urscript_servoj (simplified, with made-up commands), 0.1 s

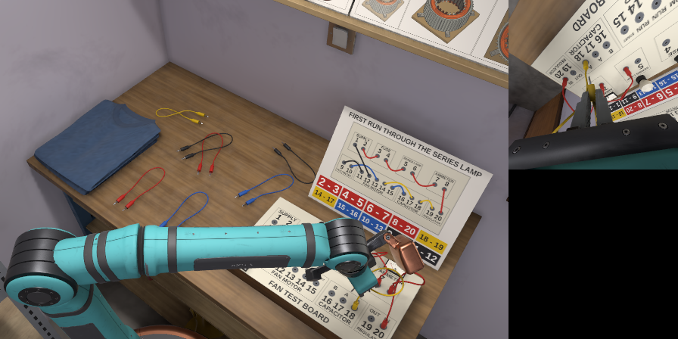R joints 80 -10 106 8 66 -22, 189 -546 176, 18 -30 -94, 86 51 1, 10. Camera -350 -359 1153, 66 6 -75, 9 -100 -1
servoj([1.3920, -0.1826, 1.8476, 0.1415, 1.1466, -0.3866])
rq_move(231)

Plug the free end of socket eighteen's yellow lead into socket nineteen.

servoj([1.5040, -0.2089, 1.9238, 0.3382, 0.9725, -0.6691])
rq_move(255)
